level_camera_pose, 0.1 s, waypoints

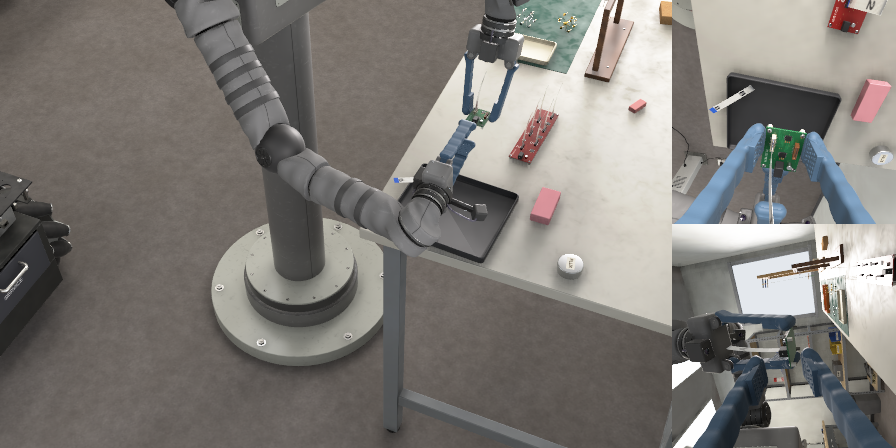R 206 1233 1381, 45 -9 89, 4 100 8, 36. L 244 1228 1455, -14 95 -27, 90 1 -45, 38. Camera 2217, -3 73 68, 100 4 0
R551808595545491589504600508036 L561807614486595473590501455038

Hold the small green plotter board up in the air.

L561807613486595473589501455000
